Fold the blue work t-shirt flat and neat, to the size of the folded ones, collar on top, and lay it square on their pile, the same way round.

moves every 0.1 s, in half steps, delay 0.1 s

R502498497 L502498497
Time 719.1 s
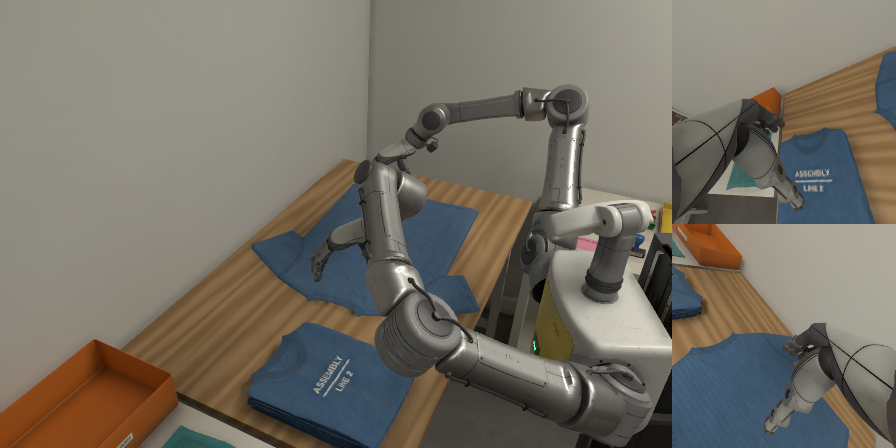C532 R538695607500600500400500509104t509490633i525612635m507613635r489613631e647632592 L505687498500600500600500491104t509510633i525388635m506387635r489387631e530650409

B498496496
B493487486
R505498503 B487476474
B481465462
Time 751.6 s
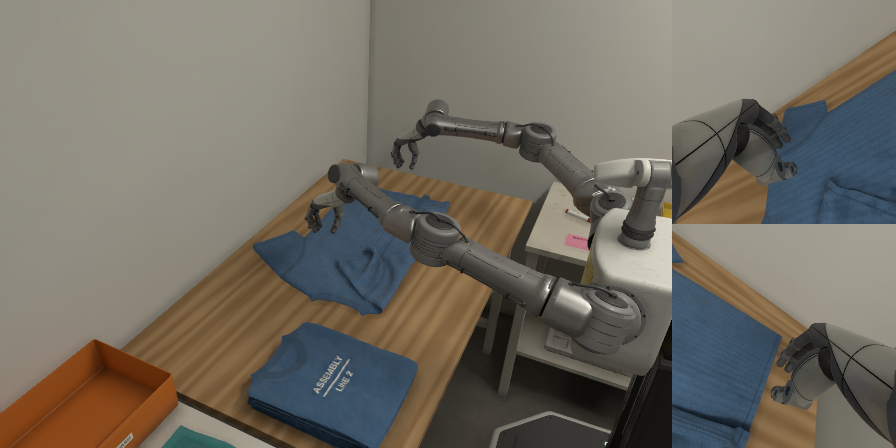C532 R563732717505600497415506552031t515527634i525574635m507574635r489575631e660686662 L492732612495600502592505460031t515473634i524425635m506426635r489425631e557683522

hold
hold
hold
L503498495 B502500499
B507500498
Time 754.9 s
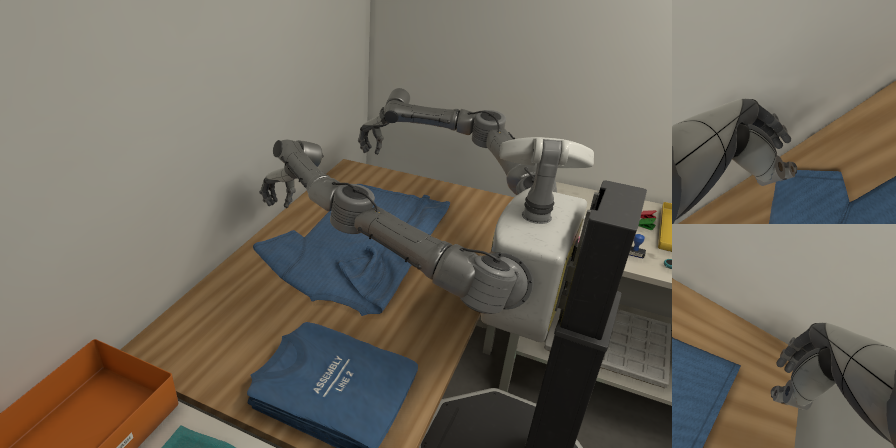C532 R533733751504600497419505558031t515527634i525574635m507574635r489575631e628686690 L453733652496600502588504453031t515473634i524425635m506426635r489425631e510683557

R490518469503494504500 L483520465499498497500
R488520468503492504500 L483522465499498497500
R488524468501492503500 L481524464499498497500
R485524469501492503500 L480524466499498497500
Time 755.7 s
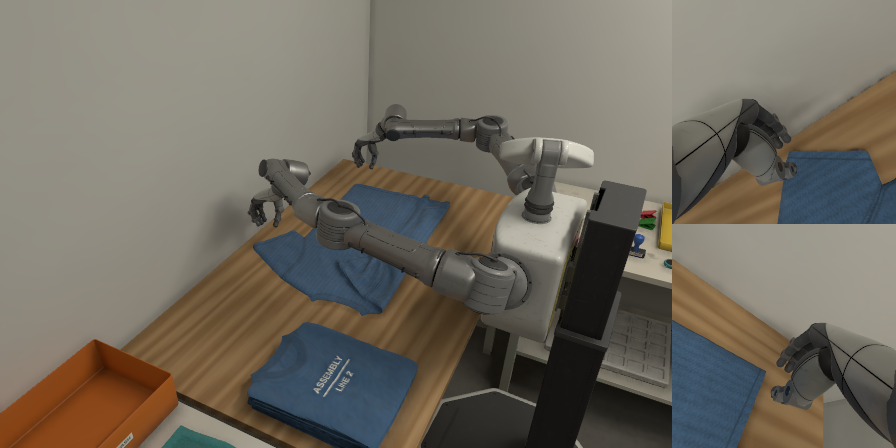C532 R527744739500600500413500549031t515527634i525574635m507574635r489575631e631691691 L445744639500600500590500455031t515473634i524425635m506426635r489425631e501688546

R492526486500496500500 L492526486
R492524489499496502500 L492526489
R494522490 L493524492
R496522491500498500500 L497522494
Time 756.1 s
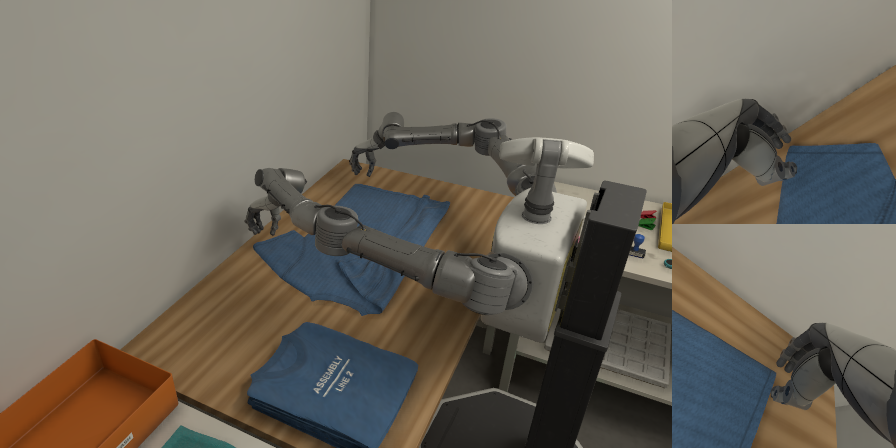C532 R525750737500600500411500546031t515527634i525574635m507574635r489575631e630694691 L442750637500600500590500456031t515473634i524425635m506426635r489425631e500691545

R495518493e488508498 L497520494
R497516494500498500500 L498518495
R498514495 L501514494
R499512497 L501512494
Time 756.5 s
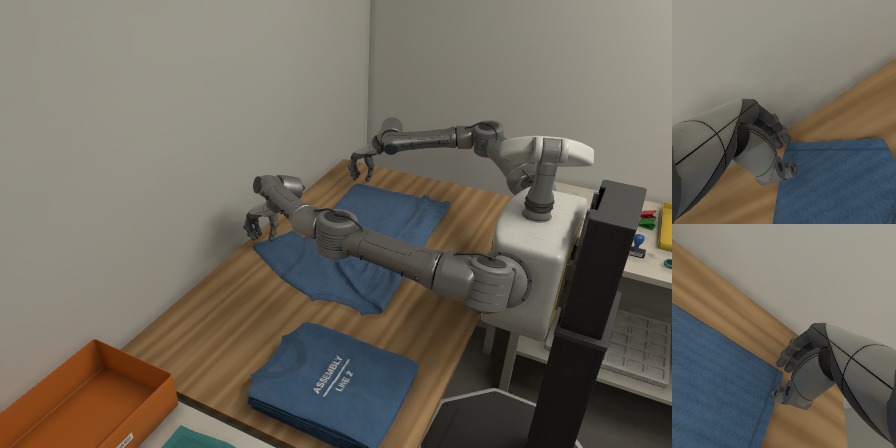C532 R524755736500600500411500545031t515527634i525574635m507574635r489575631e629695691 L441755636500600500590500456031t515473634i524425635m506426635r489425631e500694545

R499504497 L500504496
hold
hold
hold
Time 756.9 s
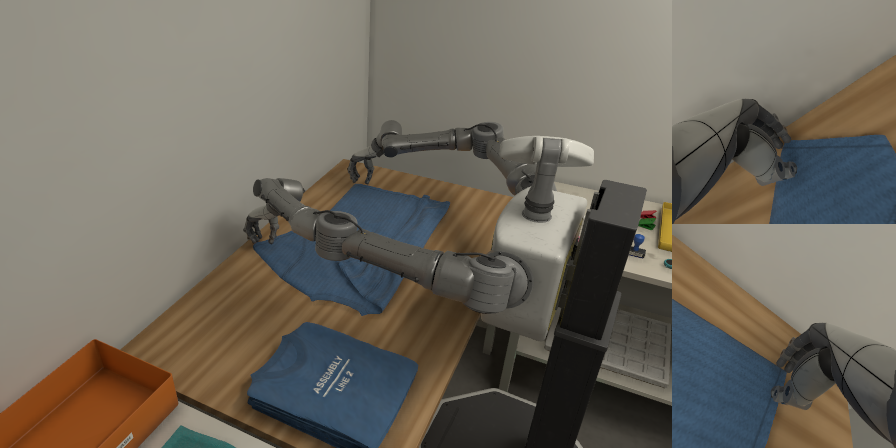C532 R524757736500600500411500545031t515527634i525574635m507574635r489575631e629697691 L441757636500600500590500456031t515473634i524425635m506426635r489425631e500695545

L502498497
hold
R499498497 L501498498
hold
L502498497
R501496498
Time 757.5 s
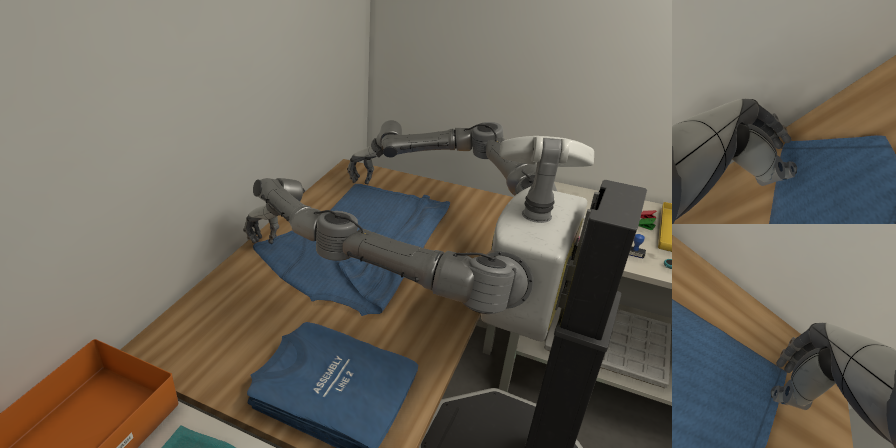C532 R523757736500600500411500545031t515527634i525574635m507574635r489575631e629697691 L441757636500600500590500456031t515473634i524425635m506426635r489425631e500695546

hold
hold
R501502498502498501500 L500504496
R501508498 L500508496
R501514498 L501514494
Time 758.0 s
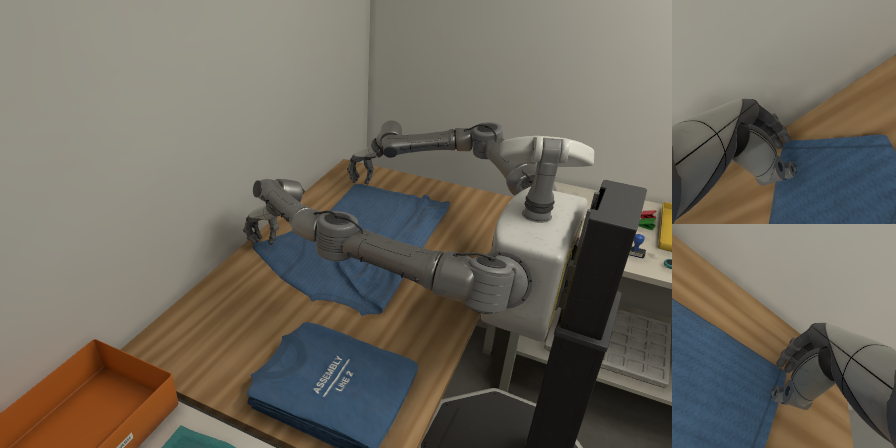C532 R523757736500600500410500544031t515527634i525574635m507574635r489575631e629697691 L441758636500600500590500456031t515473634i524425635m506426635r489425631e500695546

R501516498 L501516494
R502514497 L499514493
R502510497 L501510494
R501504498
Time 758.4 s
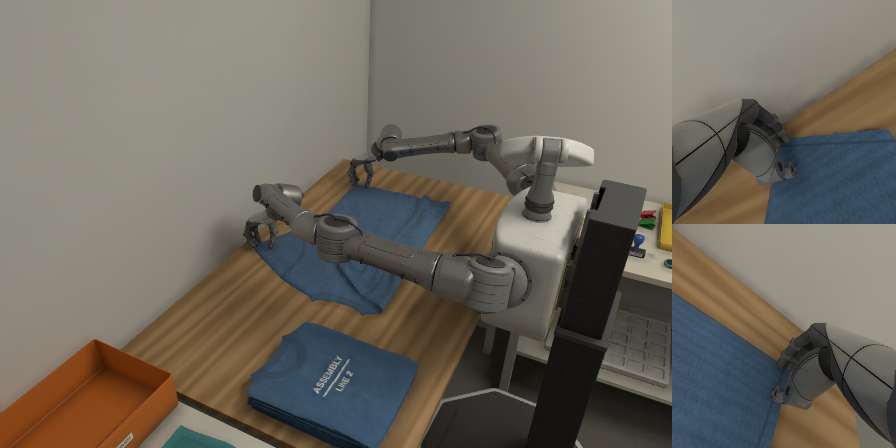C532 R523761736500600500410500544031t515527634i525574635m507574635r489575631e628699691 L440761636500600500590500456031t515473634i524425635m506426635r489425631e500697546

R501500498 L502500497
hold
hold
hold
R502500497 L503500495
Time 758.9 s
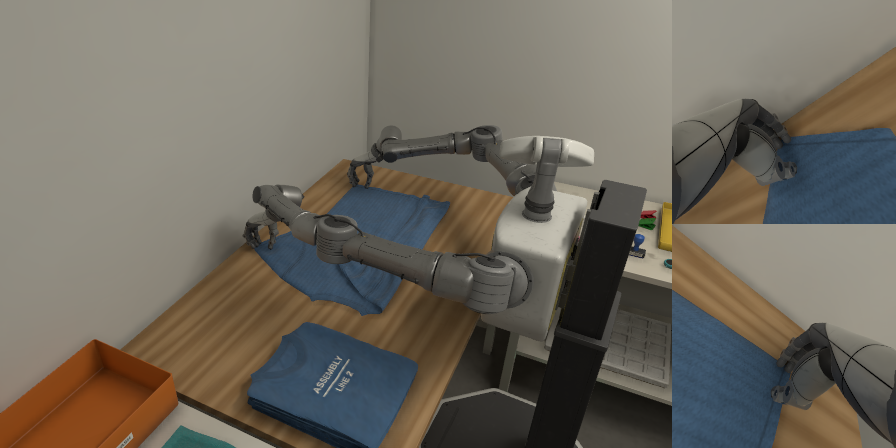C532 R523762736500600500410500544031t515527634i525574635m507574635r489575631e628699691 L440762636500600500590500456031t515473634i524425635m506426635r489425631e500698546

R502502497 L502504497
R501504498 L502506497
R501504498 L504504497
R502504497 L504504497
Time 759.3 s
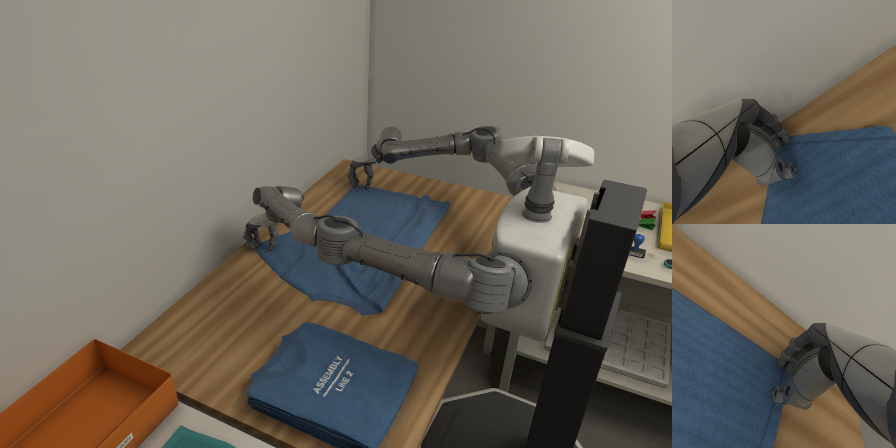C532 R523763736500600500410500544031t515527634i525574635m507574635r489575631e628700691 L440763636500600500590500456031t515473634i524425635m506426635r489425631e500699546

R502506497 L504506497
Lt500501500
Rt500501500i500499500m500499500r500499500 L502506497t500499500m500501501r500501500
L505506496t500496499m501500500r500503500
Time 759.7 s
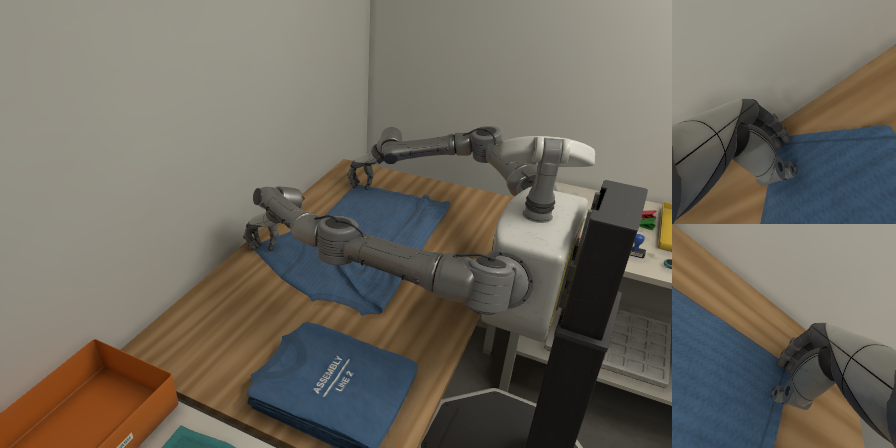C532 R524763736499600500410499544030t515528634i525574635m507574635r489575631e628700691 L440763636500600500590500456031t515473634i524425635m506426635r489425631e501699546

R502506497t500502500m500498500 Lt501488497i500505499m500502499r500505500
R503506495t500505499i500498500r500496500 L505508496t502477493i499512497m500505498
R505506496t501517496i499491498m500496499r500495500 L505506496t503468488i499518495m500509497
R505506496t503530489i498483495m499492497r500495500 L506504494t503470486i498518494m500510497
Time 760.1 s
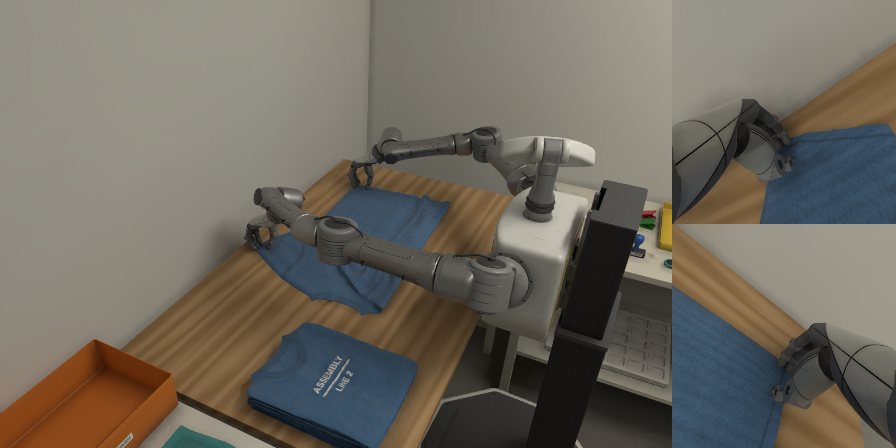C532 R524763736500600500410499544026t515530634i525572635m507572635r489572631e628700691 L441764635500600500590500456009t518456630i524433633m506429633r489430631e500699545

R505506496t504537483i498479492m499489496r500497500 L506504494t501480490i499513496m500508498r500502500
R505502496t502526487i498484494m500491497r500497500 L507504495t500487494m500505499r500504500
R505502496t501520490m500494499r500497500 Lt500489495i499512496m500503500r500505500
R505504496t501519490i498484494m500495499r500496500 L506504494t499492497i498512497m500502501r500505500
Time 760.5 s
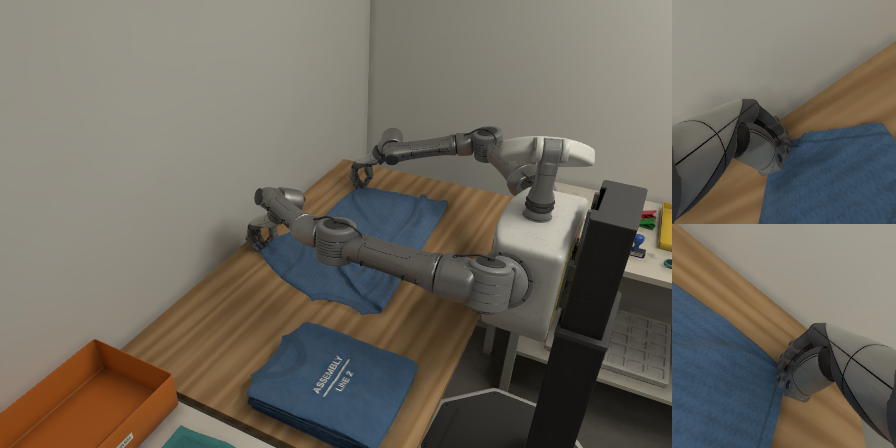C532 R525764736499600501410499544000t519550628i524564633m506563632r489567631e629700691 L441764635500600500590500456000t520444626i524437633m506439631r489433631e500699544

R505506496t501518491i498484494r500496500 L506506494t499495498i498510497m500501501
R505508496t501517492i498484495m500495499r500496500 L506506494t499496500i499509498r500503500
R506508494t501518492m500495499 L506506494t499497500m500500501r500503500
Rt501519491i498482494m500494499r500498500 L506506494t499497500
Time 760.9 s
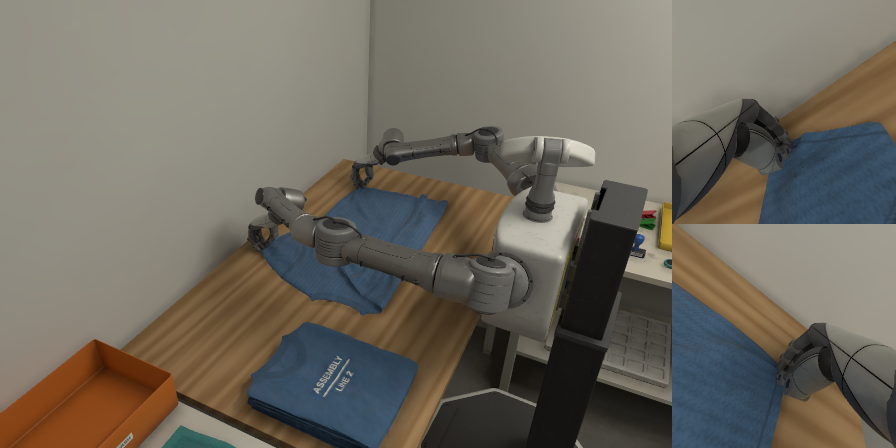C532 R525764735499600501410499544000t519551629i524564634m506562633r489562631e630700691 L442764635500600501590501456000t520446628i524437634m506440632r489437631e499698544

R505510496t502521490i498481493m500493498r500498500 L506508497t499493497i499511497m500502500r500502500
R505510496t501520490r500498500 L506508497t500491496i498512496m500503499
R507510495t502523488i498479492m499492497r500498500 L507506495t500487493i498514495m500504498r500501500
R507510495t502524487i497478491m499491496r500498500 Lt501482490i497517493m499505498r500501500
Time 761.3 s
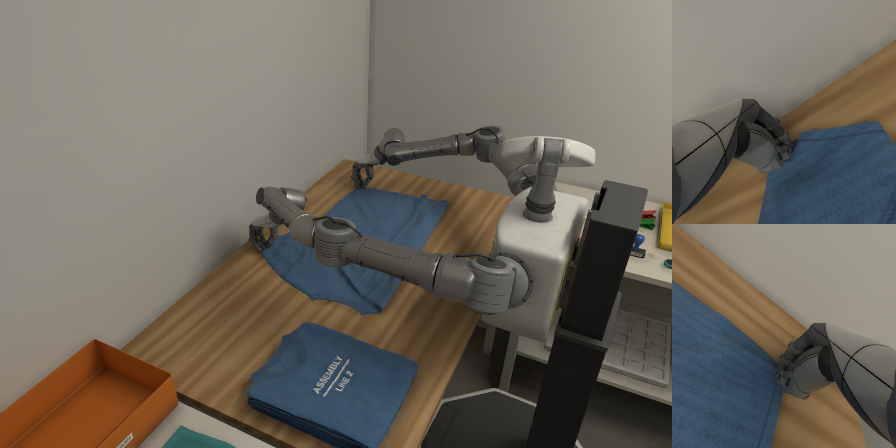C532 R526763735499600501410498544000t519551630i525564635m507561634r489560631e631700691 L443763634500600501590501456000t520446629i525438634m507441633r489440631e499698543

Rt502525486i496478491m500490496 L505506496t502480489i497519492m499506498
R506510494t503526485i495477490r500498500 L506506494t502479488i497520492m500505498
R506508497t503526485m500491496 L506506494t502479487i497521491m500504498r500501500
Rt503526485m499490496 Lt502479487i496522490m500504498r500502500
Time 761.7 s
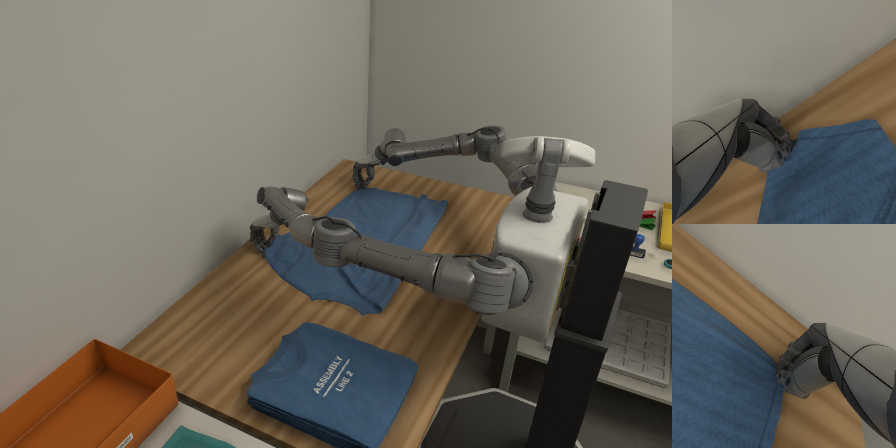C532 R526763734499600501410499544000t519552630i526563635m507560634r489558631e632700692 L443763634500600501590501456000t520443628i526437635m506445631r489441631e498698542

Rt503527484r500499500 L504504497t502479487
Rt503527484 Lt502479487m500503499
Rt503527484 L500506496t502479487i496523490
Rt503527484m500489495 Lt502479487
